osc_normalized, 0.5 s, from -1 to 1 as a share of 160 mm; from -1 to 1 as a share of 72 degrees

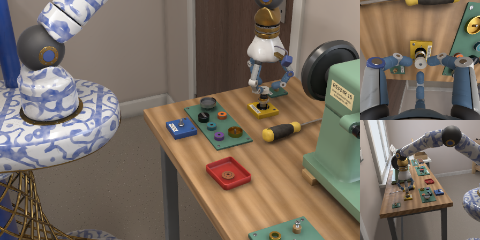R 606 -13 68, 1 0 -100, -98 17 -1, 34, tips 0 -26 132, 22 12 133, -20 13 133. Base. Camera 306 -1210 738, 6 85 -53, 100 -8 -3

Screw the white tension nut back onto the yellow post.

[-0.061, -0.001, 0.415, 0.001, 0.003, 0.066, 0.17, 0.000, -0.033, 0.034, 0.030, 0.020, 0.034, -0.039, 0.018, 0.034, 0.000, 0.000, 0.000]
